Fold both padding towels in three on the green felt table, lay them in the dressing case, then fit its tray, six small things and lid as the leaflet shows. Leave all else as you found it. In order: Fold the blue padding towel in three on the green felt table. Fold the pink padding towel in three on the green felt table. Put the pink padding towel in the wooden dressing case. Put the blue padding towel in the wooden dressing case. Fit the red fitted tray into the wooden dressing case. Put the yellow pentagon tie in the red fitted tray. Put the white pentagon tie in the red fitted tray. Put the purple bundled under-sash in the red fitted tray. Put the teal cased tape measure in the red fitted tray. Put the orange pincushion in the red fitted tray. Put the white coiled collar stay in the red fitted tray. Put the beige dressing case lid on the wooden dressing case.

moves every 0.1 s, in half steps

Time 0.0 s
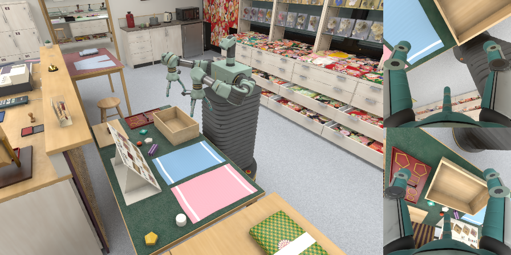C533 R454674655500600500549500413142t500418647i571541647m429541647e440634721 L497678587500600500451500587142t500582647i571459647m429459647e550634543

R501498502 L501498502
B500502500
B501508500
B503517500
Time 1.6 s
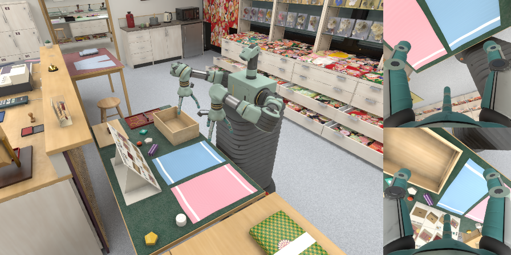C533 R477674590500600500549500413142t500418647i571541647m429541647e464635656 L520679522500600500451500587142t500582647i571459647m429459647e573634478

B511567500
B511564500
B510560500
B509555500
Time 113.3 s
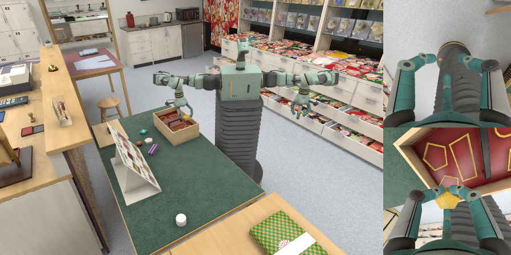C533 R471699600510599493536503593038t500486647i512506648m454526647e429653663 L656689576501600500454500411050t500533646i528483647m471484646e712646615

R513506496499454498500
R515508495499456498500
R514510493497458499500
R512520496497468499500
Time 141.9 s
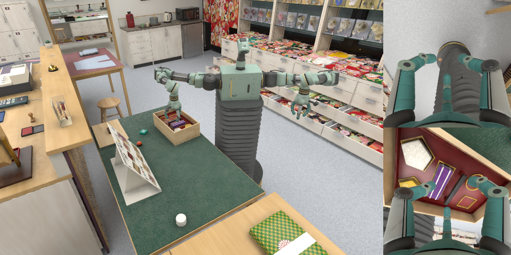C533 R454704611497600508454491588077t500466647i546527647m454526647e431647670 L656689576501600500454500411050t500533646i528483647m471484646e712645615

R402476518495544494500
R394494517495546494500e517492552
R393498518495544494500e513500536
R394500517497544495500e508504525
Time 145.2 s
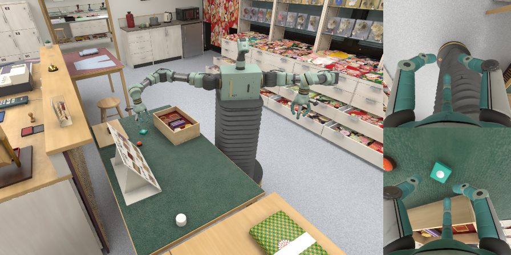C533 R396716619511599495537500593053t500439647i518511647m482511647e432651678 L656689576501600500454500411050t500533646i528483647m471484646e712645615

R503520501
R503542501502500499500
R503564501e495528489
R502572499
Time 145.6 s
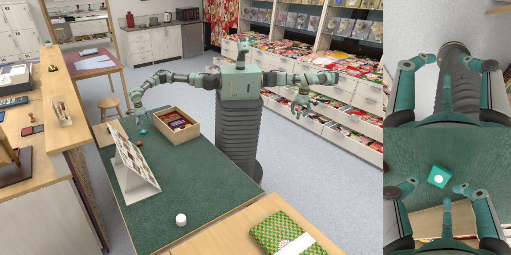C533 R397725619512599496537499593053t500439647i518511647m482511647e432653677 L656689576501600500454500411050t500533646i528483647m471484646e712645615

R501566502
R501550502
R501526502
hold
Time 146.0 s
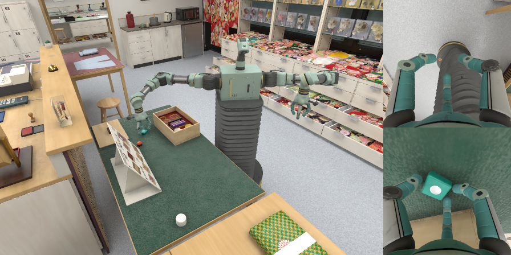C533 R396734619512599496537499593053t500439647i518511647m482511647e431657675 L656689576501600500454500411050t500533646i528483647m471484646e712645615

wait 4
R504496503
hold
hold
hold
Rt500507500i495497500m505497500
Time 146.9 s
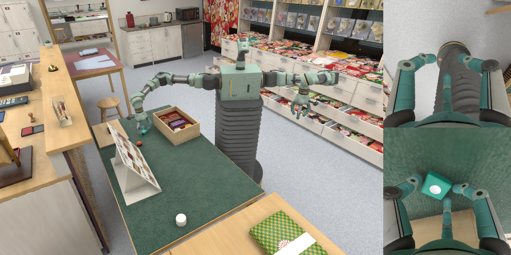C533 R397734619511599496537499593053t500439647i518511647m482511647e431657675 L656689576501600500454500411050t500533646i528483647m471484646e712645615

hold
Ri494496500m506496500
hold
hold
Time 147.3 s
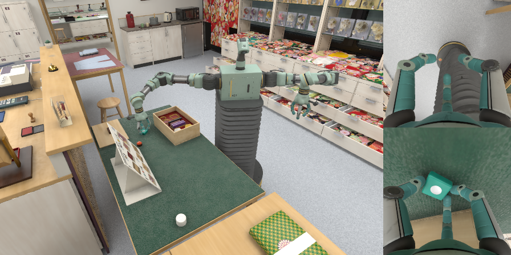C533 R397734619512599496537499593041t500445647i513508647m487508647e431657675 L656689576501600500454500411050t500533646i528483647m471484646e712645615

Rt500502500
Ri499499499
Rt500503500m501499499
Rt500504499i499498498
Rm502498498
Rt500504499
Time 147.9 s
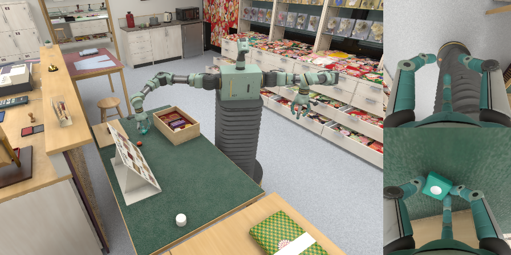C533 R397734619512599496537499593038t500446646i512507646m488507646e431657675 L656689576501600500454500411050t500533646i528483647m471484646e712645615

Rt500504500i499497500
Rm501498499
R503492501t500504501i499497501m500497500
R503474501
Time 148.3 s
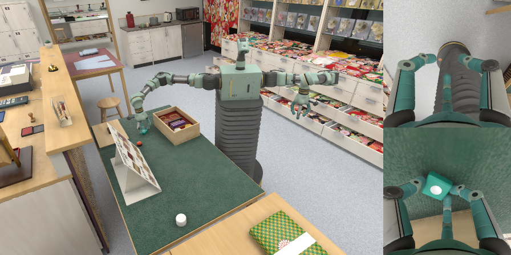C533 R397733619512599496537499593038t500446646i512507647m489507646e431657675 L656689576501600500454500411050t500533646i528483647m471484646e712645615

R504448503
R504414504500498500500
R511390508500494500500e506470517
R520376513500490500500
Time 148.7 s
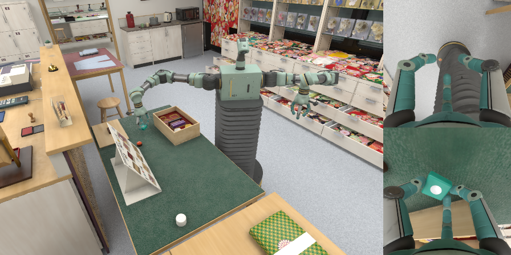C533 R397721619512599496536499593038t500446647i512507648m488507647e432652678 L656689576501600500454500411050t500533646i528483647m471484646e712645615

R534380519500482500500
R554404531500472500500
R570434541500462500500
R581462546500458500500
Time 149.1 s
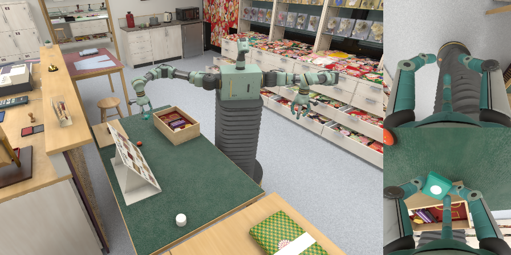C533 R406703624511599498520500598038t500446647i512507648m488507647e436645685 L656689576501600500454500411050t500533646i528483647m471484646e712645615

R584482547499456498500e532486560
R584494547499456498500e533492557
R584498547499456498500e533494553
R584498547500456500500e536492554
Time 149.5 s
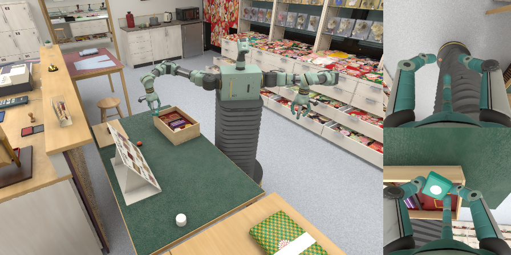C533 R421701632512599501493500600038t500446647i512507648m488507647e442642696 L656689576501600500454500411050t500533646i528483647m471484646e712645615

R584496547502456499500e536488549
R583498550501456497500e539490550
R583498550501456497500e539490547
R582500548499456498500
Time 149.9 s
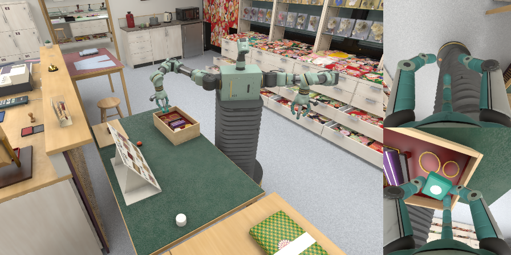C533 R436701641511599505465499594038t500446647i512507648m488507647e449640706 L656689576501600500454500411050t500533646i528483647m471484646e712645615

R578504544500458500500
R559516533500468500500
R538524521499480498500
R517520512
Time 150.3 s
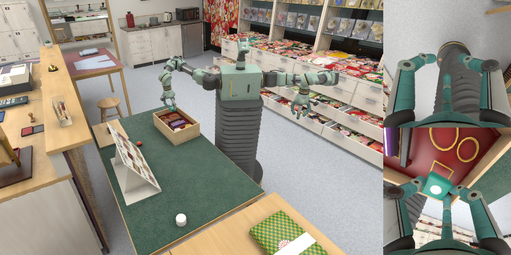C533 R448704647509599507446499584038t500446647i512507648m488507647e455640712 L656689576501600500454500411050t500533646i528483647m471484646e712645615

hold
hold
hold
hold
hold
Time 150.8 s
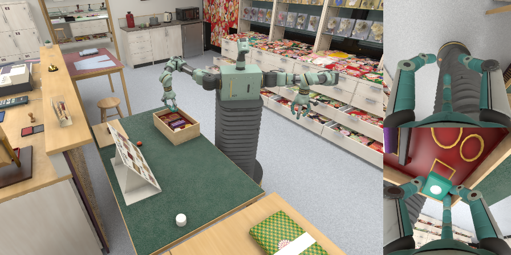C533 R448705648510599507445500583038t500446647i512507648m488507647e456640713 L656689576501600500454500411050t500533646i528483647m471484646e712645615

hold
R498500501
hold
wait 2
R501522502501500502500
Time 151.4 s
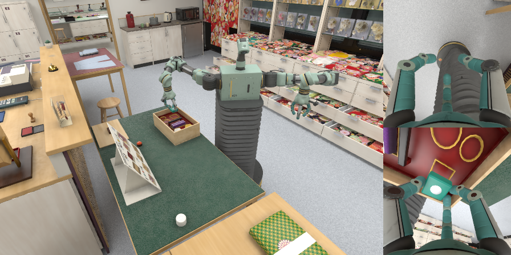C533 R448705648510599507445500583038t500446647i512507648m488507647e455641713 L656689576501600500454500411050t500533646i528483647m471484646e712645615

R500544500501498502500e489528496
R498556501
R498550501
R499540503
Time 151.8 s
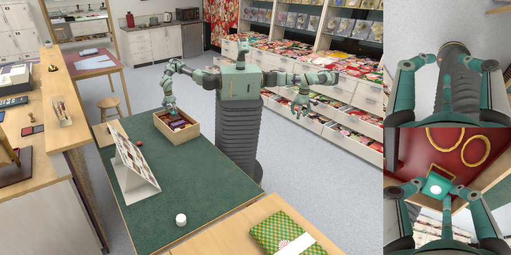C533 R448713648510599507444499583038t500446647i512507648m488507647e454645712 L656689576501600500454500411050t500533646i528483647m471484646e712645615

R501530502
R501516502
hold
Rt500500499m500501500
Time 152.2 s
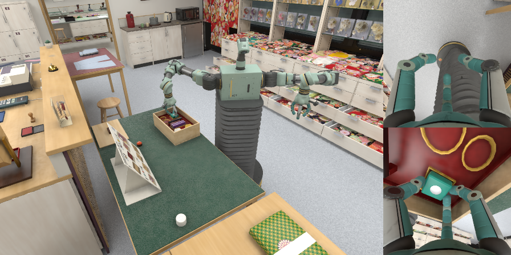C533 R448718648509599507444499583038t500446647i511506647m488506647e453647712 L656689576501600500454500411050t500533646i528483647m471484646e712645615

Ri500498500m501501500
Ri500499500
Rt500502500i500499499
Rt500492500i505503500m495503500
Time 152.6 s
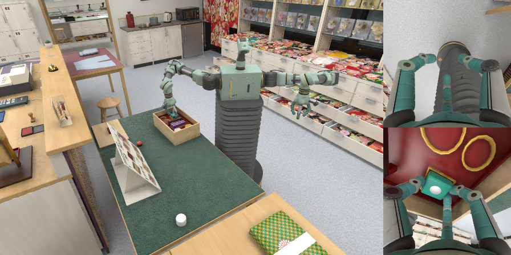C533 R448718648509599507444499583039t500444646i511506647m489507647e453647712 L656689576501600500454500411050t500533646i528483647m471484646e712645615

Rt500489499
Rt500486499i505503500m494503500
Rt500495500i506503500
Rt500501500i507504501
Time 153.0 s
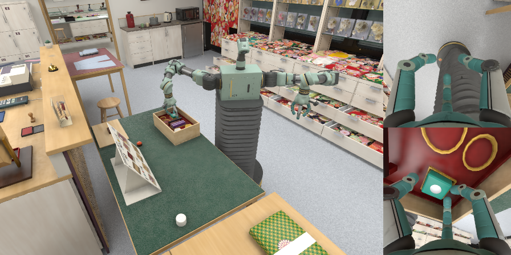C533 R448718648509599507444499583054t500432645i514508646m483510647e453647712 L656689576501600500454500411050t500533646i528483647m471484646e712645615

Rt500505501i508505503
Ri506503503
Ri502501502
Rt500501500i498499502
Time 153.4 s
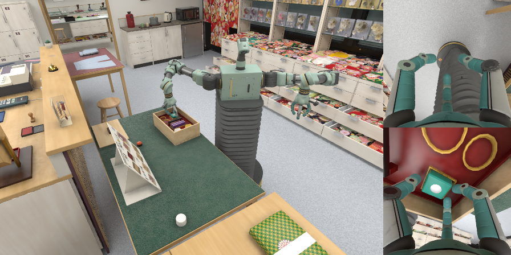C533 R448718648509599507444499583053t500437646i517510647m482511647e453647712 L656689576501600500454500411050t500533646i528483647m471484646e712645615

Ri496498501
Ri495497501
R501502502
hold
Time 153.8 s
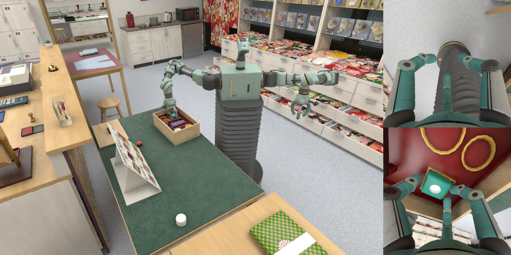C533 R448718648509599507444499583049t500437646i512507647m482511647e453647712 L656689576501600500454500411050t500533646i528483647m471484646e712645615

Ri502501501
R501496502i506503501
R501476502i505502500
R497450499i505502500e503476496
R486426480i503501499e490470485
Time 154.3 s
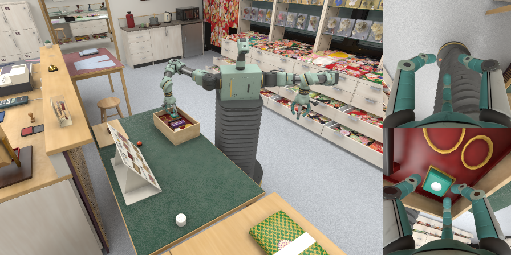C533 R447714648509599507444499583052t500437646i516509647m482511647e454645712 L656689576501600500454500411050t500533646i528483647m471484646e712645615

R470418459498498501500t500501500i501501499e474466462
R450440431499494503500e450476436
R435468414497492504500e439488419
R427490403497492504500e434500403
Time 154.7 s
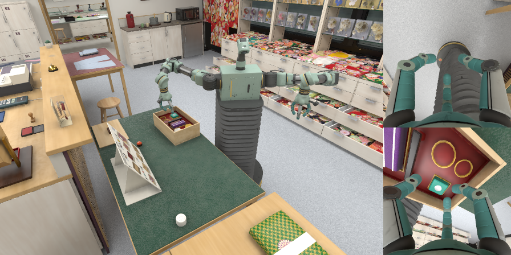C533 R440703637508599507442499581052t500438646i517510646m482511647e446640702 L656689576501600500454500411050t500533646i528483647m471484646e712645615

R424498402497492504500e439506405
R426500401496492504500
R427498403496492504500
R427500403496492504500
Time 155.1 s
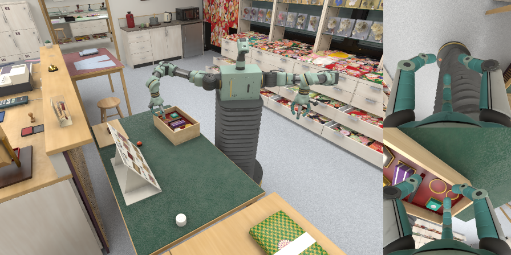C533 R426703618506600505438500578052t500438646i517510646m482511647e436641684 L656689576501600500454500411050t500533646i528483647m471484646e712645615

R428506402496492506500
R428512402496492506500e468528400
R429520403496492506500e472534395
R430526405496492504500e478544397
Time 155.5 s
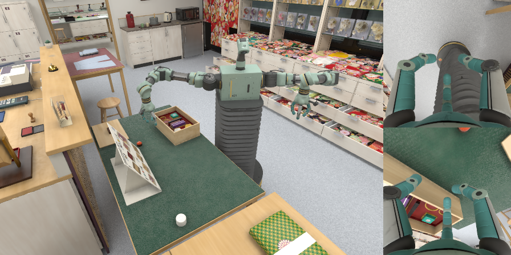C533 R412705600503600504434499575052t500438646i517510646m482511647e430645665 L656689576501600500454500411050t500533646i528483647m471484646e712645615

R431534407496492504500
R433540411496494504500
R436542418496494504500
R449536434
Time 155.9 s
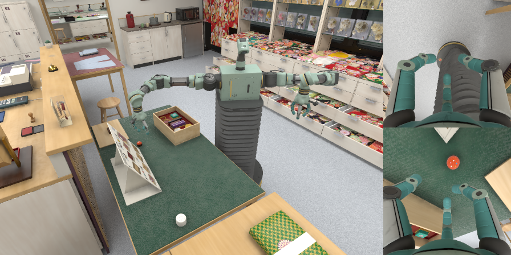C533 R400713583502600502431500572052t500438646i517510646m482511647e427654646 L656689576501600500454500411050t500533646i528483647m471484646e712645615

R465522453497496504500
R482510478
R494500492
hold
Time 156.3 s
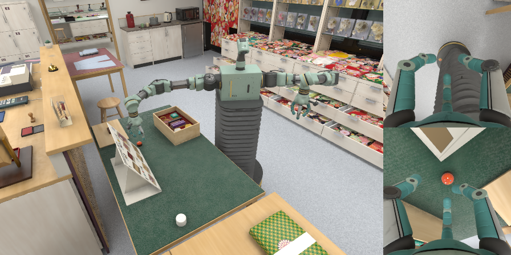C533 R395717576501600501430500571052t500438646i517510646m482511647e428658638 L656689576501600500454500411050t500533646i528483647m471484646e712645615

R503496501499500503500
hold
hold
Rt500515501i506503500m494503500
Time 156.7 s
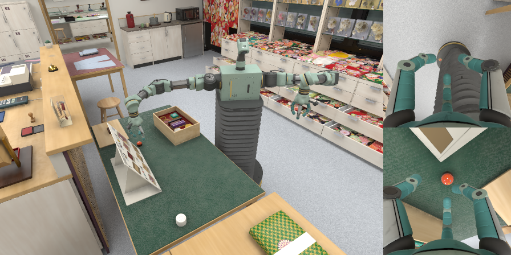C533 R395717576500600500430499571052t500438646i517510646m482511647e428658638 L656689576501600500454500411050t500533646i528483647m471484646e712645615

Rt500518500
R502496504t500517501i506503500m494503500
Rt500515500i507504500m493504500
Rt500513500i507504500m495503500
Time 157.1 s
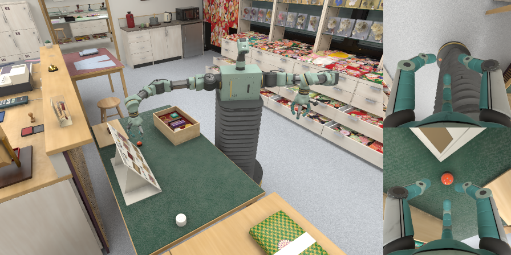C533 R395716576499600500430499571049t500457647i523513646m476514647e428658639 L656689576501600500454500411050t500533646i528483647m471484646e712645615

Rt500511499i507505500
hold
Ri503502500
hold
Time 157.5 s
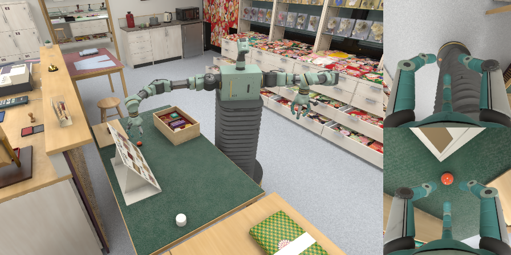C533 R395716576499600500430499571050t500468646i530518646m472516647e428658639 L656689576501600500454500411050t500533646i528483647m471484646e712645615

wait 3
R503496501
hold
hold
R504518503
R505542502
R504566503
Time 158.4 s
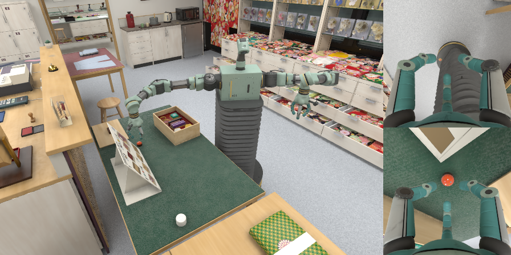C533 R395720576499600500430499571050t500468646i531518646m472516647e428658639 L656689576501600500454500411050t500533646i528483647m471484646e712645615

R503572501497500499500
R501564502
R502548504
R502526504
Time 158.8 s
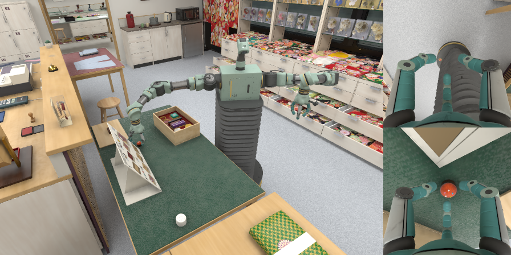C533 R395731576500600500430500571050t500468646i531518646m472516647e428661638 L656689576501600500454500411050t500533646i528483647m471484646e712645615

hold
hold
hold
Rt500509500i493496500m506496500
hold
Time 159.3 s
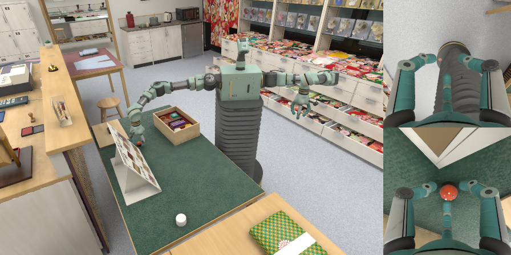C533 R395734576500600499430500571048t500470646i530517646m473516647e428661638 L656689576501600500454500411050t500533646i528483647m471484646e712645615

Rm507496500
hold
Ri498499500
Rt500502501i496498500m504498499
Ri495497500m506497499
Rt500503501i494496500m508496498
Ri493496498m509496497
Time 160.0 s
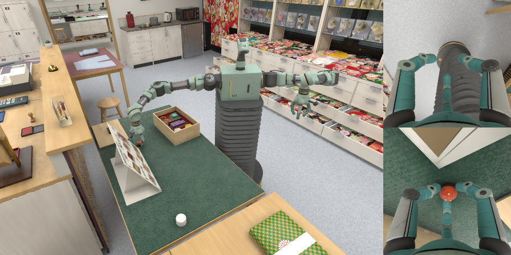C533 R395733576500600499430500571034t500477648i524513648m479512647e428661638 L656689576501600500454500411050t500533646i528483647m471484646e712645615

Rt500504498i492496497m510495496
Rt500504497i493497497m509496496
hold
hold
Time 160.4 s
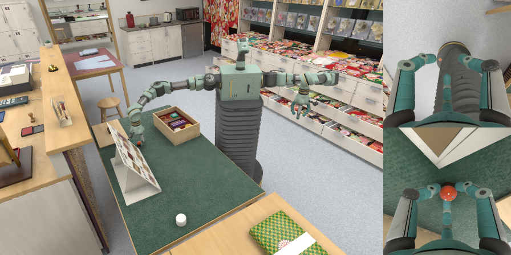C533 R395733576500600499430500571033t500477647i524513647m480511647e428661638 L656689576501600500454500411050t500533646i528483647m471484646e712645615

R504476504
R507454510
R516428528500502500500
R529416548500504500500
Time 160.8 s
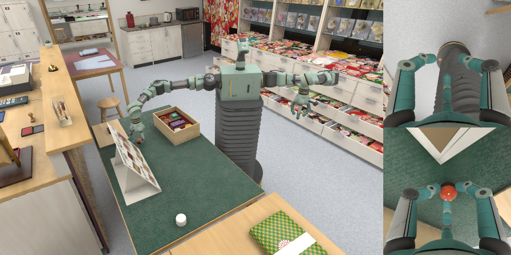C533 R396729577500600499430500571033t500477647i524513647m480511647e428658641 L656689576501600500454500411050t500533646i528483647m471484646e712645615

R539410570499506503500
R547414580499508503500
R550420587498508501500e511444597
R554428589498508501500e517450597
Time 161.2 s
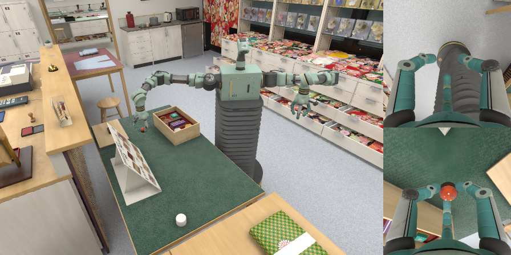C533 R404712591498600499433500574033t500477647i524513647m480511647e428647658 L656689576501600500454500411050t500533646i528483647m471484646e712645615

R556440593498508501500e524456602
R558450598500510500500e531458603
R560462602500510500500e537468605
R562472605500510500500
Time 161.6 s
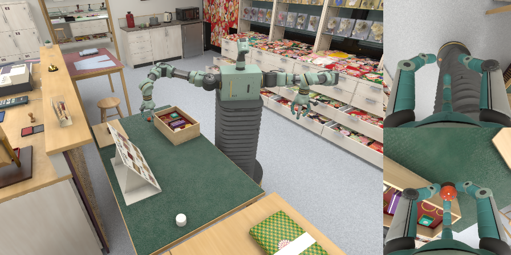C533 R414703608497600498438500578033t500477647i524513647m480511647e434639678 L656689576501600500454500411050t500533646i528483647m471484646e712645615

R562484605498508501500
R563492607498510501500
R561500604498510501500
R556506599500510500500e562500592
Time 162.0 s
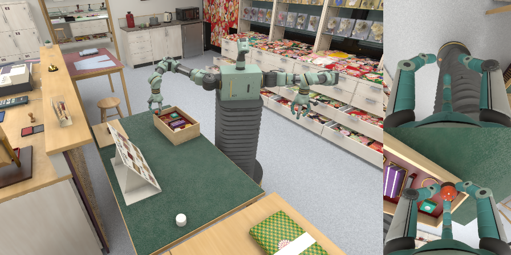C533 R425701628495600497443500582033t500477647i524513647m480511647e444635697 L656689576501600500454500411050t500533646i528483647m471484646e712645615

R541516573500506500500
R525522546
R512518519
hold
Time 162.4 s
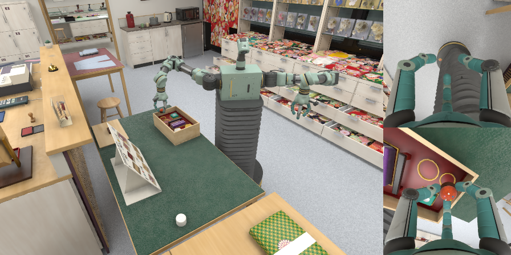C533 R431704637495600497445500583033t500477647i524513647m480511647e451637707 L656689576501600500454500411050t500533646i528483647m471484646e712645615

R501502502
hold
R499498503
R499500503
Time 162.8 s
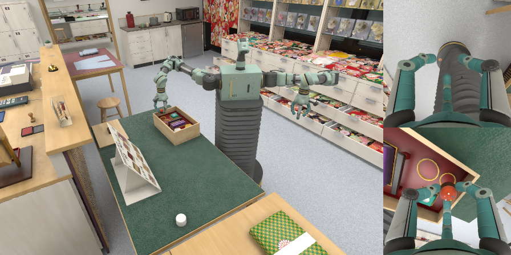C533 R431705638495600497445500583033t500477647i524513647m480511647e451637707 L656689576501600500454500411050t500533646i528483647m471484646e712645615

R499520503
R499542503497500499500
R501554502
R499552503
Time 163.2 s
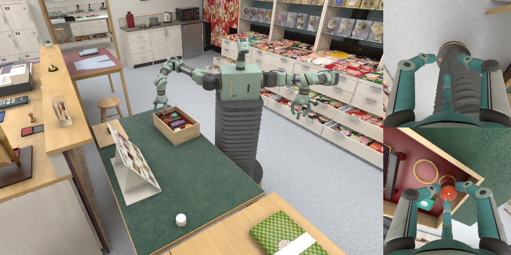C533 R431711638496600496445501583033t500477647i524513647m480511647e450640707 L656689576501600500454500411050t500533646i528483647m471484646e712645615

R501542502e493528499
R501530502
R501516502
hold
